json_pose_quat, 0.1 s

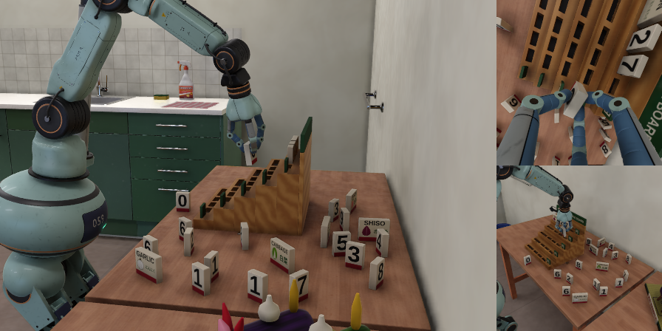R 511 25 1049, 17 24 -96, 98 -16 13, 18, tips 0 -22 147, 12 8 146, -13 7 146. Base. Camera 754 -1328 1333, -18 95 -24, 98 18 0
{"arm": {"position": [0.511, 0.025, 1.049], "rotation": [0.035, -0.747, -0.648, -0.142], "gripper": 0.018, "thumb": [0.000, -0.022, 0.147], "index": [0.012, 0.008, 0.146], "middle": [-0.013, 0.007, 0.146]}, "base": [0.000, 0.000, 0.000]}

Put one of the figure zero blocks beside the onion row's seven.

{"arm": {"position": [0.558, 0.046, 1.070], "rotation": [0.038, -0.716, -0.680, -0.154], "gripper": 0.003, "thumb": [0.000, -0.016, 0.145], "index": [0.007, 0.003, 0.143], "middle": [-0.009, 0.005, 0.144]}}
